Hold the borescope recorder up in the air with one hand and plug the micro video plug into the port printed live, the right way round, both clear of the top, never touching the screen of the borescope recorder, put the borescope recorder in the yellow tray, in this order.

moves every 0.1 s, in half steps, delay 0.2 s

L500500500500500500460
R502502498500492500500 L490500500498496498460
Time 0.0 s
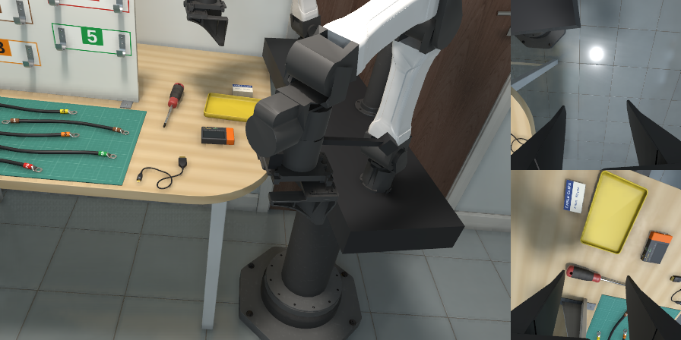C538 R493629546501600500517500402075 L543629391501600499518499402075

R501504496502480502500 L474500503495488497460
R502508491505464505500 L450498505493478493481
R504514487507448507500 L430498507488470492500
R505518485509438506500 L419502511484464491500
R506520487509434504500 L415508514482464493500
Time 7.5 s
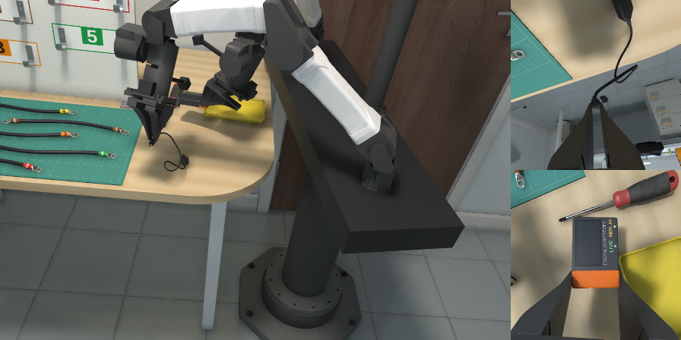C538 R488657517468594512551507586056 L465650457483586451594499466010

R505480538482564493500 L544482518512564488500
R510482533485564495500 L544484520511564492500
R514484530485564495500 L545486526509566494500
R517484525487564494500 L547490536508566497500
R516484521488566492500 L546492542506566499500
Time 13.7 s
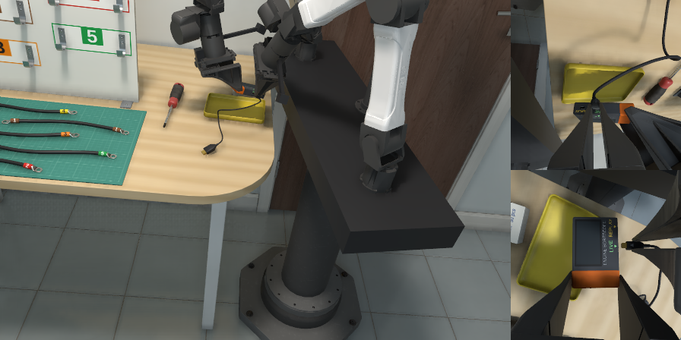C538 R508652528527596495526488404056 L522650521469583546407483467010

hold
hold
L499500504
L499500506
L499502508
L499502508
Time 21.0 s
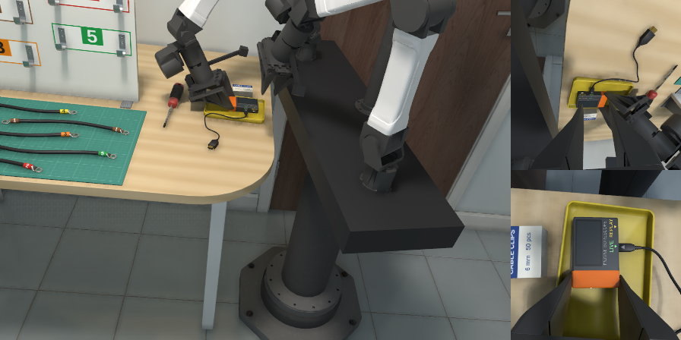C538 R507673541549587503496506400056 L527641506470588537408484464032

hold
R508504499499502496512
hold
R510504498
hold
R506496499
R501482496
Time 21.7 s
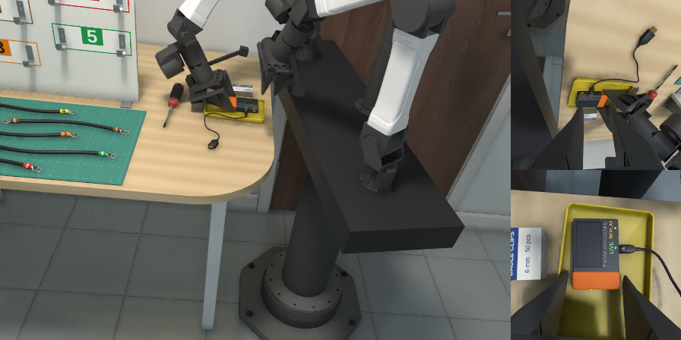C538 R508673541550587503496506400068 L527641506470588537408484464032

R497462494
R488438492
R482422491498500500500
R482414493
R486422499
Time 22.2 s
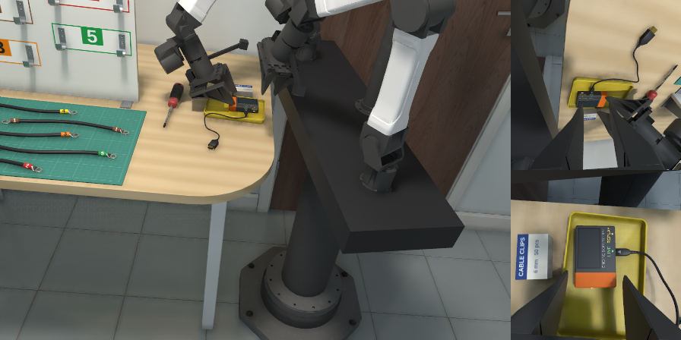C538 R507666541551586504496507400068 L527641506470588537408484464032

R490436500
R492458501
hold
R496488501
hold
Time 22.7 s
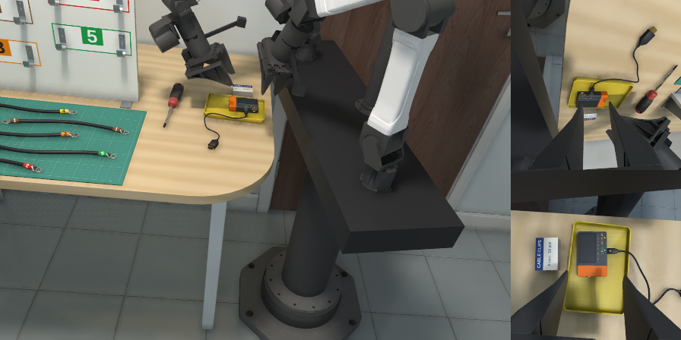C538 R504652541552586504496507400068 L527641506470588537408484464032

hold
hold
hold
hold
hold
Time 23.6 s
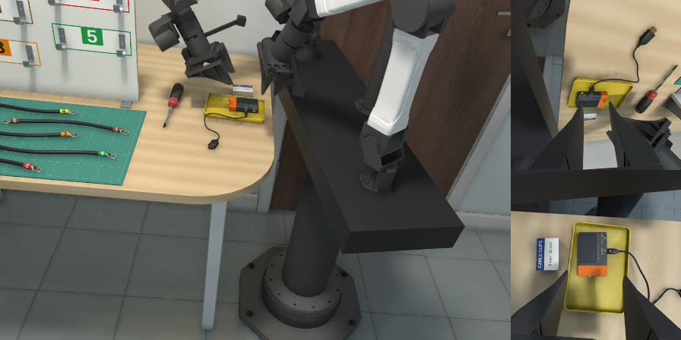C538 R504652541552585504496507400068 L527641506470588537408484464032

done
